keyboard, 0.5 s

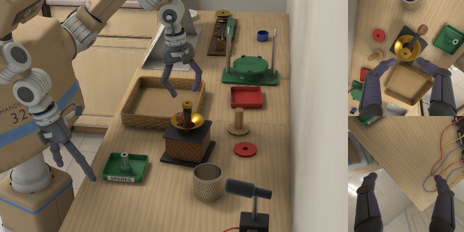R -269 824 1068, 29 96 -5, 67 -24 -70, 126, tips 0 -74 146, 0 74 147. L 3 802 1401, 12 99 -7, -94 9 -33, 46, tips 0 32 146, 0 -31 147. Base. Camera 1025, -2 54 84, 100 3 0

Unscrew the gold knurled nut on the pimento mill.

R> s1 L> d4 f34 s4 i4 q2 j6 x35 thumb 0 -15 -1 index 0 16 -2
